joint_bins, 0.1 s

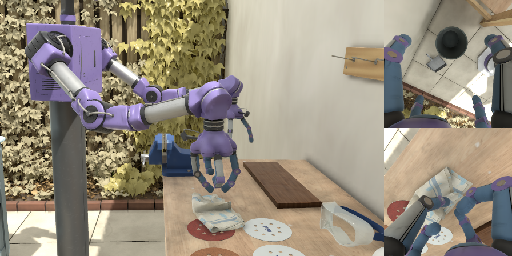R joints 47 27 58 69 -134 20, 687 -533 934, 4 1 -100, 97 26 4, 23, tips 0 -7 177, 34 0 133, 0 35 179, -34 0 132. L joints 49 0 55 47 -131 137, 737 258 892, 0 0 -100, 0 -100 0, 195, tips 0 110 179, 110 0 179, 0 -110 179, -110 0 179. Camera 717 -1598 1354, -9 97 -22, 99 10 3

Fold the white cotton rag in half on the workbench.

124 129 131 127 134 125 29 128 128 128 128 128 128 128 128 128 128 128 128 128 128 128 128 128 128 255 128 128 128 128 128 128 128 128 128 128 128 128
